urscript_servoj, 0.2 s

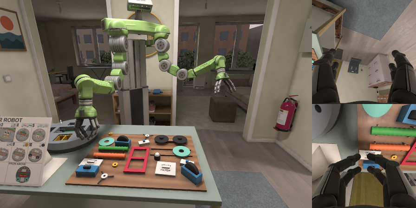R joints 45 2 45 58 145 113 44, 442 -549 129, 19 -15 -97, 59 81 0, 13, tips 18 -15 146, 18 15 146, -18 15 147, -18 -15 146. L joints 37 10 42 67 155 129 -5, 549 455 221, 41 -14 -90, 32 95 0, 126, tips 18 74 147, 18 -74 147, -18 -74 147, -18 74 147. Torso joints 784. Base. Camera 1175 -657 506, -77 55 -31, 59 81 -1
servoj([0.7910, 0.0338, 0.7900, 1.0178, 2.5335, 1.9669, 0.7709]) # right
rq_move(228) # right
set_thumb([0.018, -0.015, 0.146]) # right
set_index([0.018, 0.015, 0.146]) # right
set_middle([-0.018, 0.015, 0.147]) # right
set_ring([-0.018, -0.015, 0.146]) # right
servoj([0.6449, 0.1767, 0.7316, 1.1643, 2.7015, 2.2497, -0.0801]) # left
rq_move(0) # left
set_thumb([0.018, 0.074, 0.147]) # left
set_index([0.018, -0.074, 0.147]) # left
set_middle([-0.018, -0.074, 0.147]) # left
set_ring([-0.018, 0.074, 0.147]) # left
set_torso([0.784])
set_base([0.000, 0.000, 0.0000])

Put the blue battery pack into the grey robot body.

servoj([0.7407, 0.1945, 0.6599, 0.9443, 2.6047, 1.7968, 0.9364]) # right
set_middle([-0.018, 0.016, 0.146]) # right
set_ring([-0.018, -0.015, 0.147]) # right
servoj([0.6455, 0.1761, 0.7321, 1.1647, 2.7018, 2.2504, -0.0809]) # left
set_base([0.000, 0.000, -0.0001])
